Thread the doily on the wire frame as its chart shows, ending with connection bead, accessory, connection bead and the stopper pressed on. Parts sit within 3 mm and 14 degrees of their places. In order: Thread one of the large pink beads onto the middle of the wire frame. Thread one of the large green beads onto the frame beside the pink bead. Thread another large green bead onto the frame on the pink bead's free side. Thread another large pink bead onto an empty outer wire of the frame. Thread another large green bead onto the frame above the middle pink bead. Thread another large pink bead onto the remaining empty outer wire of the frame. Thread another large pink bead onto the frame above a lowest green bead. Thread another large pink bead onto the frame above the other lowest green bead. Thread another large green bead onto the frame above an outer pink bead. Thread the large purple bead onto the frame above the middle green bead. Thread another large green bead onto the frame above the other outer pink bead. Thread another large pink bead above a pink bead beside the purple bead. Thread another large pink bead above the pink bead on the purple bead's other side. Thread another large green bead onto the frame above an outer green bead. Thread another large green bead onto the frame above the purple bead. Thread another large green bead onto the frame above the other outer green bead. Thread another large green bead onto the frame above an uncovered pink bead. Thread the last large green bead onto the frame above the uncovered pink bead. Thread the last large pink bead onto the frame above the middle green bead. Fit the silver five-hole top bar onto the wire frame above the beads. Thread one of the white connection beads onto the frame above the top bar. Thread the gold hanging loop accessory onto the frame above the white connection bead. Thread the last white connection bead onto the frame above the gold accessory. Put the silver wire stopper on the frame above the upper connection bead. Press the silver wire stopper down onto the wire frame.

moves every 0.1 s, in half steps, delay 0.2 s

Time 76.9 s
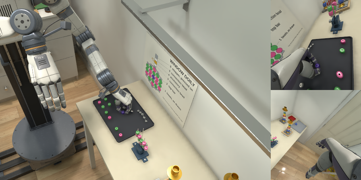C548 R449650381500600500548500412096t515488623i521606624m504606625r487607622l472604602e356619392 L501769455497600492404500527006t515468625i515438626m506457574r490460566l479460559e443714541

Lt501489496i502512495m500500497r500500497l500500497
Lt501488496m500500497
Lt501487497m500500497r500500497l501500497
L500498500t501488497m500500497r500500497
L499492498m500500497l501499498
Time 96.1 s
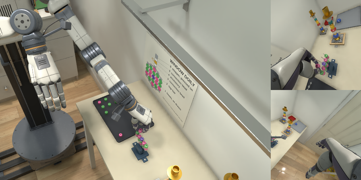C548 R449650381500600500548500412096t515488623i521606624m504606625r487607622l472604602e356619392 L522733402500600500404500527005t515468624i516441625m507455563r490457556l478458550e463698484

L500514500
L500506500
Lt502487497
L500500500
hold
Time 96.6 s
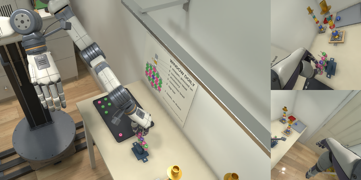C548 R449650381500600500548500412096t515488623i521606624m504606625r487607622l472604602e356619392 L522738403500600500404500527005t515468624i516441625m507455563r490457556l478458550e463698485

Lt501494498i501506498
L500498500t500500499i500501500
L500492500t500503500i500498500
L500482500t500504500i500496500
L496460502t500504500i500496500
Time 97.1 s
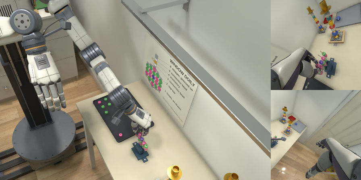C548 R449650381500600500548500412096t515488623i521606624m504606625r487607622l472604602e356619392 L522738403500600500404500527006t515469624i516440626m507455563r490457556l478458550e463699485

L492434506t500502500i500496500m500500502r500501501l500501501
L474434520i499498500r500501502l501503503
L448468540m500502507r500502506l500501504
L430522554i499499500m500503505r500501504l500501503
L433566553m500500506r500503504l501500506
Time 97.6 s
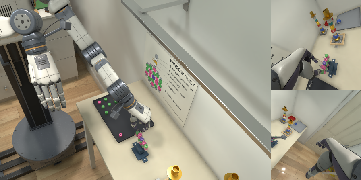C548 R449650381500600500548500412096t515488623i521606624m504606625r487607622l472604602e356619392 L520728404500600500404501527013t515473624i516434626m507455564r490458557l478460552e464698486

L443592544m500499504r500502503l501501504
L451604534m500499504r500501503l501500504
L458608529l500500502
L464606527m499500502r500500502e470526541
L471596523r500499502
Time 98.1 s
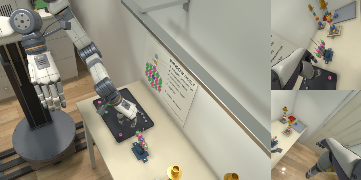C548 R449650381500600500548500412096t515488623i521606624m504606625r487607622l472604602e356619392 L506741414500600500404500527013t515473624i515433626m507457572r490461563l479461558e456709499

L482576514
L492550506
hold
L500506500
hold
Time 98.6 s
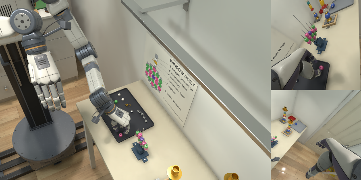C548 R449650381500600500548500412096t515488623i521606624m504606625r487607622l472604602e356619392 L500762419500600500404500527013t515473624i515433626m506457574r490460566l479461560e450713505

hold
L500518500
L500534500
L500538500
L500526500
L500514500
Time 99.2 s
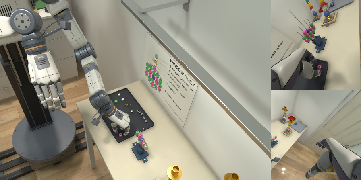C548 R449650381500600500548500412096t515488623i521606624m504606625r487607622l472604602e356619392 L500765419500600500404500527013t515473624i515433626m506457574r490460566l479461560e449714505

hold
hold
hold
Lt500495500i500506500
hold
Lt500495500i501506500
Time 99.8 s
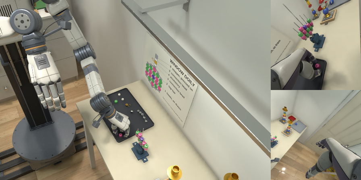C548 R449650381500600500548500412096t515488623i521606624m504606625r487607622l472604602e356619392 L500769419500600500404500527013t515473624i515433626m506457574r490460566l479461560e449714505

Lt500496500i501507500
Lt500497499i500504499
Lt501493498i501508497m500500498r500500498l500500498
Lt501489496i502511495m501500497r500500497l501500497
Lt501488496
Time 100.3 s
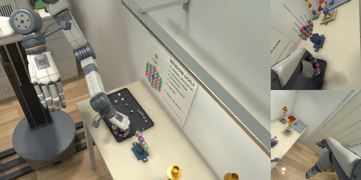C548 R449650381500600500548500412096t515488623i521606624m504606625r487607622l472604602e356619392 L500769419500600500404500527006t515469625i515439627m506457574r490460566l479461560e449714505

Lt501488496i502511496m500500497r500500497l501499497
L500498500m500500497r500500497
L499492498m500500497r500500497l500500498
L501468497m500500497r500500497l500500498
L505440496
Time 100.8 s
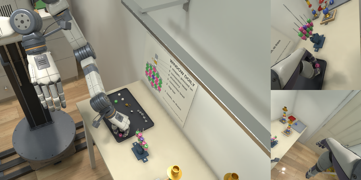C548 R449650381500600500548500412096t515488623i521606624m504606625r487607622l472604602e356619392 L500769419500600500404500527004t515468624i516440625m506456570r490460561l479460555e449714505

L512410488m500500497r500499497l500499498
L518394481
L526386474m500500497l500499498e537472469
L528388473m500499498r499499499
L531388471
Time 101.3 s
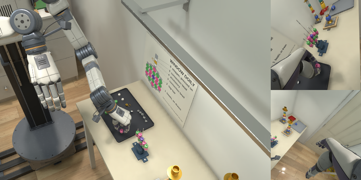C548 R449650381500600500548500412096t515488623i521606624m504606625r487607622l472604602e356619392 L502754417500600500404500527004t515467624i516440625m507456565r491459558l479459553e452712503

L529388472
L531386471m500499499r500498499l500499499
L533390466
L545402457
L559420444
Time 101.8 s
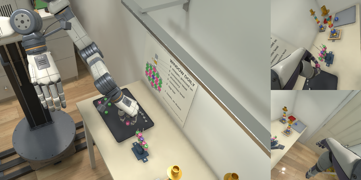C548 R449650381500600500548500412096t515488623i521606624m504606625r487607622l472604602e356619392 L508728410500600500404500527005t515467624i516440625m507455563r490458556l478459551e460704493

L569456433
L574494429
L556546448
L535580470
L512588493
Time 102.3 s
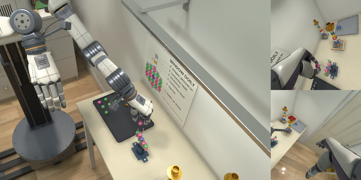C548 R449650381500600500548500412096t515488623i521606624m504606625r487607622l472604602e356619392 L522712398500600500404500527005t515467624i516440625m507455563r490457556l478458551e466690477

L502570499
L499540503
L498518501
hold
hold
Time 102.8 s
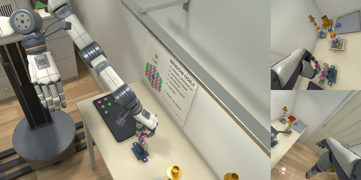C548 R449650381500600500548500412096t515488623i521606624m504606625r487607622l472604602e356619392 L527728394500600500404500527005t515467624i516440625m507455563r490457556l478458551e465690474

hold
L501506502
L501512502
L500520500
L500524500
L500532500
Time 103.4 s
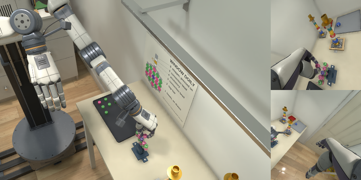C548 R449650381500600500548500412096t515488623i521606624m504606625r487607622l472604602e356619392 L527729394500600500404500527005t515467624i516440625m507455563r490457556l478458551e464690475

L500538500
L500536500
L500530500
L500516500
hold
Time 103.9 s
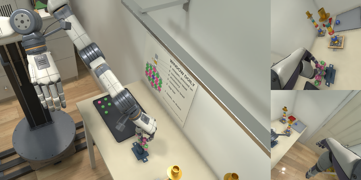C548 R449650381500600500548500412096t515488623i521606624m504606625r487607622l472604602e356619392 L527736394500600500404500527005t515467624i516440625m507455563r490457556l478458551e463691474

hold
Lt501491498i501508498
L500496500t500497499i500503499
L500488500t500501500i500499500
L500474500t500503500i500497500
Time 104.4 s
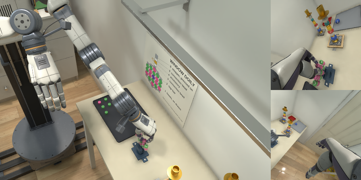C548 R449650381500600500548500412096t515488623i521606624m504606625r487607622l472604602e356619392 L527738394500600500404500527006t515467624i516439625m507455563r490457556l478458551e463691474

L500442500t500503500i500497500e515490504
L500412500
L498388505t500502500i500498500m500500502r500501502l500501501
L490390517m500502507r500502506l501502505
L474434546i500498500m500501504r500501504l500502504
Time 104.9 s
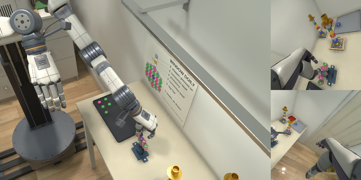C548 R449650381500600500548500412096t515488623i521606624m504606625r487607622l472604602e356619392 L527727394500600500404500527011t515471624i516436625m507455563r490457556l478458551e465690475

L456492575i499499500m500501506r500503504l501502506
L444538594m499499504r500502504
L443554596l501501504
L442562597t500501500m500500502
L443564596m500500502r500500502l500500501e474554611
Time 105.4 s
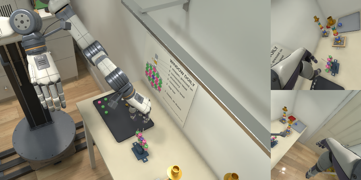C548 R449650381500600500548500412096t515488623i521606624m504606625r487607622l472604602e356619392 L518719408501600500404501527012t515472624i515434625m506456571r490461563l479461558e466697486

L443564596
L443564596m500500502r500499501
L443562594r500499501
L444562594
L445562595
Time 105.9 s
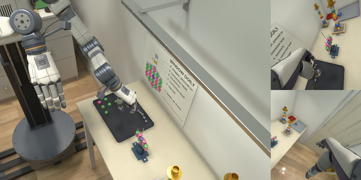C548 R449650381500600500548500412096t515488623i521606624m504606625r487607622l472604602e356619392 L504733430500600500404501527013t515473624i515434625m506456573r490460566l479461559e458709511

L445562595
L444560594e455500609
L444560592
L445564591
L451566584
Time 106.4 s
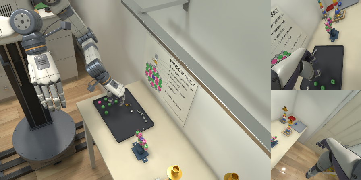C548 R449650381500600500548500412096t515488623i521606624m504606625r487607622l472604602e356619392 L491747452500600500404500527013t515473624i515434625m506456574r490460566l479461559e447713536

L464564559
L479554533
L492534512
hold
L502504499
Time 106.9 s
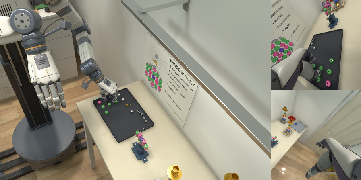C548 R449650381500600500548500412096t515488623i521606624m504606625r487607622l472604602e356619392 L482761467500600500404500527013t515473624i515434625m506456574r490460566l479461559e436711554

hold
L500500500
L500508500
L500526500
L502536499
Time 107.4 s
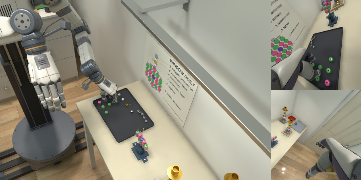C548 R449650381500600500548500412096t515488623i521606624m504606625r487607622l472604602e356619392 L482762467500600500404500527013t515473624i515434625m506456574r490460566l479461559e435711554

L500532500
L500520500e504500498
hold
hold
hold
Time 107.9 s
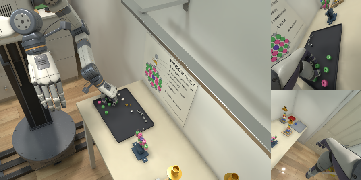C548 R449650381500600500548500412096t515488623i521606624m504606625r487607622l472604602e356619392 L482769467500600500404500527013t515473624i515434625m506456574r490460566l479461559e434712554

L500500500t500496500i500505500
hold
Li501506500
Lt500497500i501506500
Lt500499500i501504500
Lt500497499i500504498r500500499
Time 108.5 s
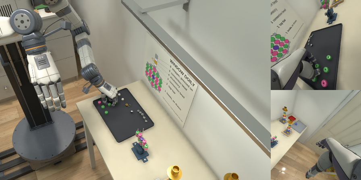C548 R449650381500600500548500412096t515488623i521606624m504606625r487607622l472604602e356619392 L482769467500600500404500527007t515470624i515438626m506456574r490460566l479461559e435712554

Lt501492498i501508497m500500497r500500497l500499498
Lt501489497i501510496l501500497
Lt501489497m500500497r500500497l501499497
L500498500t501489497i502510497m500500497r500500497l501499498
L502492499m500500497r500500497l500500498
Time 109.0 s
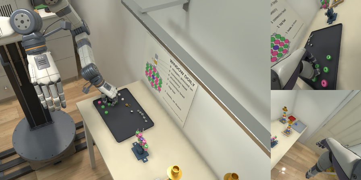C548 R449650381500600500548500412096t515488623i521606624m504606625r487607622l472604602e356619392 L482769467500600500404500527006t515469624i516441625m506456572r490460564l479461558e435712554

L506468493m500500497r500500497l500500498
L512442482m500500497r500500497l500500498
L528428453
L543430427m500500497r500499497l500499498
L556438406
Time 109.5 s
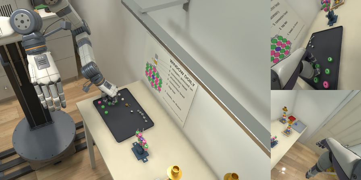C548 R449650381500600500548500412096t515488623i521606624m504606625r487607622l472604602e356619392 L483764466500600500404500527005t515468624i516441625m507456568r490460560l479460554e436711553

L558444401m500500497l500499498e560506396
L560446400m500499498r499499499
L560444400
L559444400
L560446400t502489497r500498499l500499500
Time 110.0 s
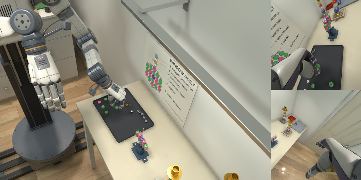C548 R449650381500600500548500412096t515488623i521606624m504606625r487607622l472604602e356619392 L495749446500600500404500527005t515468624i516441625m507455564r490459557l478459551e448713532

L560446400
L560446400
L558446401
L556452406
L544470425
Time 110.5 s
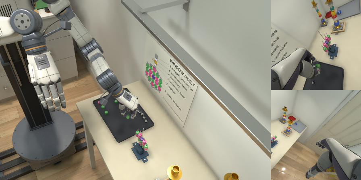C548 R449650381500600500548500412096t515488623i521606624m504606625r487607622l472604602e356619392 L510736423500600500404500527006t516468624i516441625m507455563r490457556l478458551e458709506

L532486447
L516500471
hold
hold
hold
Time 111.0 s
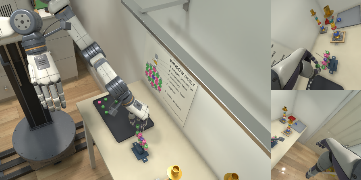C548 R449650381500600500548500412096t515488623i521606624m504606625r487607622l472604602e356619392 L519730407500600501404500527006t516468624i516441625m507455563r490457556l478458551e463700488

hold
L503506501
L503512503
L503520503
L501522502
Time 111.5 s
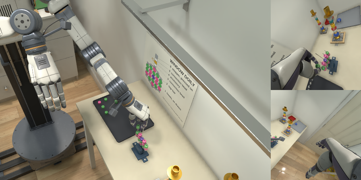C548 R449650381500600500548500412096t515488623i521606624m504606625r487607622l472604602e356619392 L519730406500600500404500527006t516468624i516441625m507455563r490457556l478458551e463700488

L500526500
L500524500
L500518500
hold
hold
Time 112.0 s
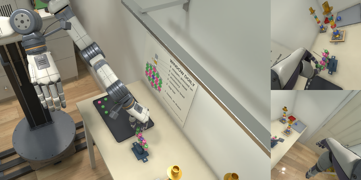C548 R449650381500600500548500412096t515488623i521606624m504606625r487607622l472604602e356619392 L520736407500600500404500527006t516468624i516441625m507455563r490457556l478458551e462701489

hold
L500498500t501492498i501508498
L500496500t500497499i500503499
L500486500t500501500i500499500e510494502
L498480505t500503500i500497500
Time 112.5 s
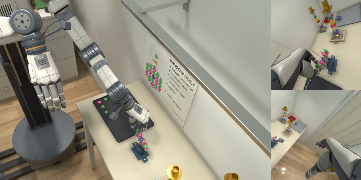C548 R449650381500600500548500412096t515488623i521606624m504606625r487607622l472604602e356619392 L520736407500600500404500527006t516468624i516440626m507455563r490457556l478458551e462701489

L488482529t500504500i500496500
L475496559
L465516585t500501500i500496500m500500502r500501502l500501501
L459530598t499500500i499498500m500502507r500502506l501502505
L455540604499500503500i499498500m500502507r500501504l500501503
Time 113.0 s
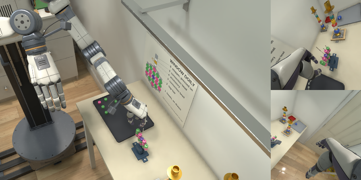C548 R449651381500600500548500412096t515488623i521606624m504606625r487607622l472604602e356619392 L517734413500600500404500527013t516473624i516436626m507455563r490457556l478458551e462703494

L456542606m500502505r500503504l501502505
L455542604496500502500m500501503r500502504l500500503
L457542603494500502500m500500502e467514621
L455542604494500502500m499499503l500500502
L455542604494500502500m500500502r500500502
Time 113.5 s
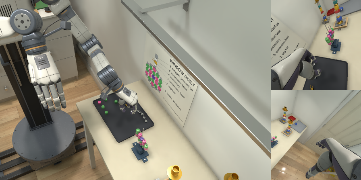C548 R449650381500600500548500412096t515488623i521606624m504606625r487607622l472604602e356619392 L506743437500600498404500527012t515473624i515433626m507458571r490461563l478460557e456711519

L455542604494500502500m500499502
L457542603494500502500
L458546601496500502500r500499501l501501501
L461550591496500502500e447474595
L471550565
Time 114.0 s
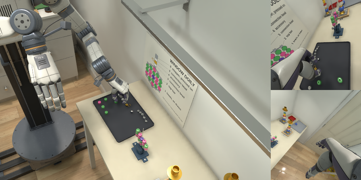C548 R449650381500600500548500412096t515488623i521606624m504606625r487607622l472604602e356619392 L495754464498600493404500527013t515473624i515433626m507456574r490460566l478461559e442710552

L485548535
L495532513
L499516503
hold
hold
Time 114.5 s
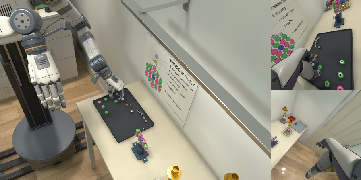C548 R449650381500600500548500412096t515488623i521606624m504606625r487607622l472604602e356619392 L491762473498600492404500527013t515473624i515433626m507456574r490460566l479461560e435708560

L500500500
L500510500
L502526499
L502536499
L502532499
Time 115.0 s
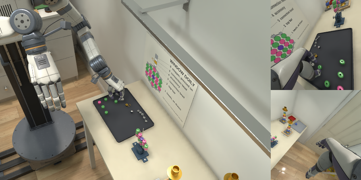C548 R449650381500600500548500412096t515488623i521606624m504606625r487607622l472604602e356619392 L491763473498600492404500527013t515473624i515433626m507456574r490460566l479461560e435708560

L500520500
hold
hold
hold
Lt500496500i500506500
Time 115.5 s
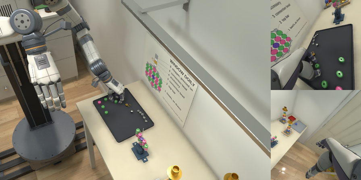C548 R449650381500600500548500412096t515488623i521606624m504606625r487607622l472604602e356619392 L491769472498600492404500527013t515473624i515433626m507456574r490460566l479461560e434709559

hold
Lt500496500i501506500
Lt500496500i501506500
Lt500501500i500502499
Lt500496499i500506498m500500499r500500499l500500499
Lt501491497i501509496m500500497r500500497l500500497
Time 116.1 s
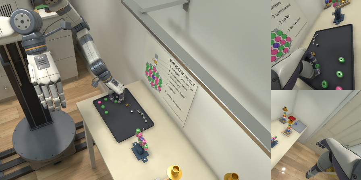C548 R449650381500600500548500412096t515488623i521606624m504606625r487607622l472604602e356619392 L491769472498600492404500527006t515469624i516439626m507456574r490460566l479461560e434709559

Lt501489497i501509497l501500497
Lt501489497i502509497m500500497r500500497
Lm500500497r500500497l501499497
L502492499i502510497m500500497r500500497
L502470495i501510497m500500497r500500497l500500498
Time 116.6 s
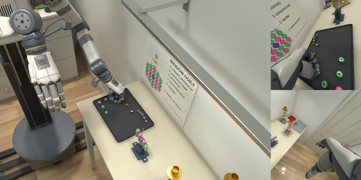C548 R449650381500600500548500412096t515488623i521606624m504606625r487607622l472604602e356619392 L491769472498600492404500527005t515469624i516441625m507456571r490460563l479461557e434709559

L507444486t501489497m500500497r500500497l500500498
L518430460m500500497l500500498e540500476
L529428435m500500497r500499498l500499498
L537432414
L540436406m500499497r499499498l500499499
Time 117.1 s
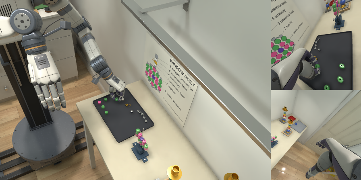C548 R449650381500600500548500412096t515488623i521606624m504606625r487607622l472604602e356619392 L493759468498600492404500527005t515468624i516441625m507456566r491460558l479460553e437709558

L541440402
L540440405
L540440405t502489497r500498499l500499499
L542440406
L542442406e548484399
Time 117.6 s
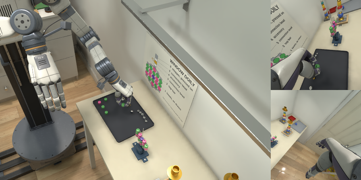C548 R449650381500600500548500412096t515488623i521606624m504606625r487607622l472604602e356619392 L502744446497600492404500527005t515468624i516441625m507455563r490459557l479459551e450712537

L542442406
L542440406
L540440405
L540440405
L540440405
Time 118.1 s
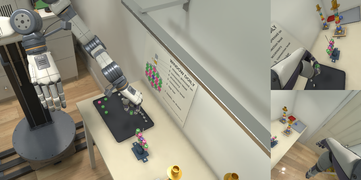C548 R449650381500600500548500412096t515488623i521606624m504606625r487607622l472604602e356619392 L513730424497600492404500527005t516468624i516441625m507455563r490457556l478458551e461708512

L541442408
L538448412
L529466431
L520484450
L511498476
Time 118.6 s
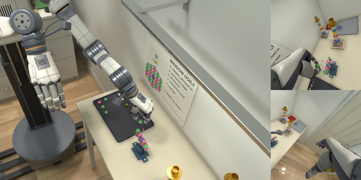C548 R449650381500600500548500412096t515488623i521606624m504606625r487607622l472604602e356619392 L522717403497600492404499527005t516468624i516441625m507455563r490457556l478458551e467697488

hold
hold
hold
hold
L502506499
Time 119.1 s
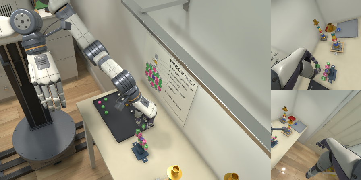C548 R449650381500600500548500412096t515488623i521606624m504606625r487607622l472604602e356619392 L524716398498600492404500527005t516468624i516441625m507455563r490457556l478458551e467692481

L502514499
L502522499
L500526500
L500538500
L500554500
L500566500
